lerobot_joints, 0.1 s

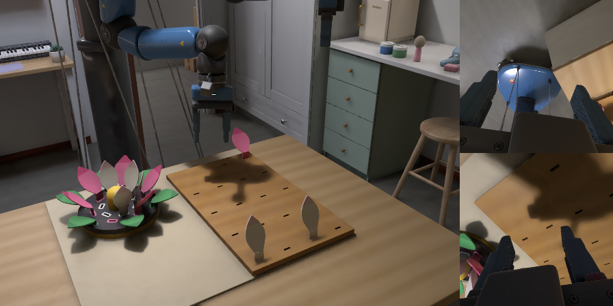R joints 26 -15 113 -9 -95 -134, 310 -369 127, -3 -16 -99, 96 28 -7, 60. L joints -22 32 82 0 -113 21, 571 22 279, 0 0 -100, 0 -100 0, 94. Torso joints 836. Base. Camera 552 -1325 581, -18 87 -45, 98 19 -3
{"right_j1.pos": 26.3, "right_j2.pos": -14.7, "right_j3.pos": 112.8, "right_j4.pos": -9.1, "right_j5.pos": -95.4, "right_j6.pos": -133.9, "right_grip.pos": 64, "left_j1.pos": -21.6, "left_j2.pos": 31.6, "left_j3.pos": 81.8, "left_j4.pos": -0.2, "left_j5.pos": -113.4, "left_j6.pos": 21.5, "left_grip.pos": 100, "t1.pos": 835.9, "forward.pos": 0.0, "left.pos": 0.0, "turn_left.pos": 0.0}

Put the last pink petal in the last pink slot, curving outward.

{"right_j1.pos": 15.3, "right_j2.pos": -16.4, "right_j3.pos": 113.1, "right_j4.pos": -6.3, "right_j5.pos": -92.0, "right_j6.pos": -134.7, "right_grip.pos": 64, "left_j1.pos": -21.6, "left_j2.pos": 31.6, "left_j3.pos": 81.9, "left_j4.pos": -0.1, "left_j5.pos": -113.4, "left_j6.pos": 21.5, "left_grip.pos": 100, "t1.pos": 835.9, "forward.pos": 0.0, "left.pos": -0.1, "turn_left.pos": 0.0}
